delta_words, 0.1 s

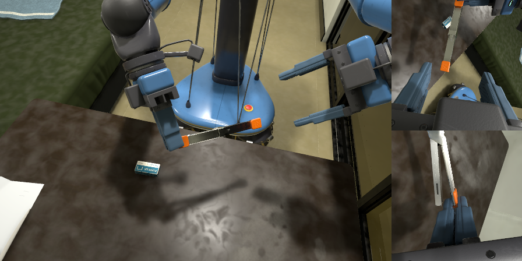R -32 398 276, 33 73 -60, 34 -69 -64, 6. L 172 326 316, -74 66 15, -31 -52 80, 70. Camera 1335, 2 80 60, 100 -2 0

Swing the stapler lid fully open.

R left 6 down 30 away 15 tipaway 7 cw 5 tipright 2 close 6 L down 1 away 1 tipaway 0
